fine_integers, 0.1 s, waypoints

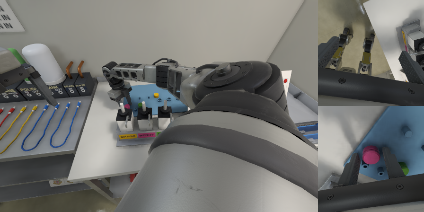R 479 -419 26, -20 1 -98, -6 -100 0, 42. L 396 -78 335, 0 0 -100, 0 -100 0, 110. Base. Head -61 46. Camera 80 -70 537, 34 -61 -72, -87 -49 0
47852,-41937,2560,-31208,896,3151,4176,39616,-7786,33458,31409,26,9,11000,0,0,0,-10573,7979

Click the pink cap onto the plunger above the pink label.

47823,-41895,2194,-31209,926,3052,4176,39606,-7794,33461,31409,25,9,11000,4,0,-2,-10451,7946
